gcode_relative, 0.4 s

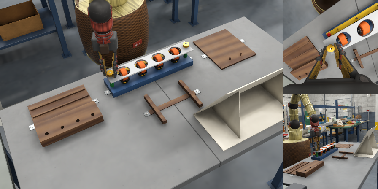R 419 -330 117, 0 -1 -100, 66 75 -1, 27. Camera 1237 -832 992, -53 43 -73, 67 74 -5

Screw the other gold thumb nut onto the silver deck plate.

G91 G1 X0.2 Y-0.2 Z-0.1 A-0.2 B-0.2 C-45.6 S17.6
